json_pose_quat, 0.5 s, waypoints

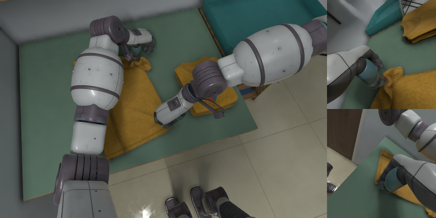R 403 35 30, -1 3 -100, 4 100 3, 0, tips 19 47 153, 27 63 155, 6 59 154. L 742 22 26, 9 1 -100, -39 92 -3, 36, tips 20 -30 153, 30 -86 155, 6 -87 155. Base. Camera 206 143 721, 35 -15 -93, -36 -93 2
{"right": {"position": [0.403, 0.035, 0.030], "rotation": [0.005, -0.019, -1.000, -0.017], "gripper": 0.000, "thumb": [0.019, 0.047, 0.153], "index": [0.027, 0.063, 0.155], "middle": [0.006, 0.059, 0.154]}, "left": {"position": [0.742, 0.022, 0.026], "rotation": [0.044, -0.200, 0.979, -0.006], "gripper": 0.036, "thumb": [0.020, -0.030, 0.153], "index": [0.030, -0.086, 0.155], "middle": [0.006, -0.087, 0.155]}, "base": [0.000, 0.000, 0.000]}

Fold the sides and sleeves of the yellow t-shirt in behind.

{"right": {"position": [0.403, 0.034, 0.031], "gripper": 0.001, "thumb": [0.024, 0.073, 0.143], "index": [0.028, 0.043, 0.146], "middle": [0.007, 0.052, 0.150]}, "left": {"position": [0.742, 0.024, 0.027], "rotation": [0.047, -0.201, 0.978, -0.022], "gripper": 0.023, "thumb": [0.021, -0.036, 0.153], "index": [0.030, -0.077, 0.155], "middle": [0.006, -0.079, 0.155]}}
